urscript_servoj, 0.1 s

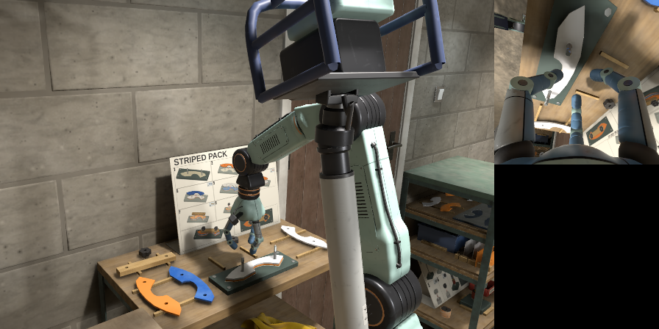R joints 7 -1 113 1 53 5, 391 -50 934, 5 -2 -100, 97 -22 6, 47, tips 0 -32 147, 27 16 147, -28 16 147. Torso joints 140. Base. Camera -340 767 1480, 64 -72 -27, -74 -67 2
servoj([0.1214, -0.0108, 1.9722, 0.0120, 0.9225, 0.0952])
rq_move(170)
set_thumb([0.000, -0.032, 0.147])
set_index([0.027, 0.016, 0.147])
set_middle([-0.028, 0.016, 0.147])
set_torso([0.140])
set_base([0.000, 0.000, 0.0000])

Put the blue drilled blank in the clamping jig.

servoj([0.0666, -0.1397, 2.1012, 0.0150, 0.7172, 0.4055])
rq_move(171)
